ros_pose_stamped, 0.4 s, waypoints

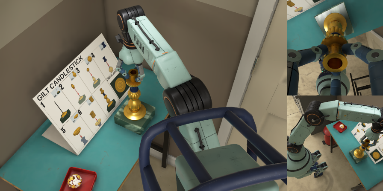R 428 -300 272, -1 0 -100, -83 -55 0, 29, tips 0 -23 146, 20 10 146, -19 13 146. Base. Camera 1 430 1144, 30 -57 -76, -89 -47 0
pose: {position: {x: 0.4281, y: -0.2998, z: 0.2717}, orientation: {x: -0.881, y: 0.472, z: 0.004, w: 0.000}}
gripper: {position: 0.0293}
thumb: {thumb_x: 0.0000, thumb_y: -0.0227, thumb_z: 0.1460}
index: {index_x: 0.0201, index_y: 0.0097, index_z: 0.1461}
middle: {middle_x: -0.0189, middle_y: 0.0130, middle_z: 0.1462}
base: {forward: 0.0000, left: 0.0000, turn_left: 0.000}

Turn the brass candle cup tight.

pose: {position: {x: 0.4278, y: -0.2994, z: 0.2721}, orientation: {x: -0.880, y: 0.474, z: 0.004, w: 0.000}}
gripper: {position: 0.0498}
thumb: {thumb_x: 0.0000, thumb_y: -0.0333, thumb_z: 0.1461}
index: {index_x: 0.0291, index_y: 0.0163, index_z: 0.1462}
middle: {middle_x: -0.0288, middle_y: 0.0174, middle_z: 0.1463}
base: {forward: -0.0003, left: 0.0001, turn_left: 0.000}
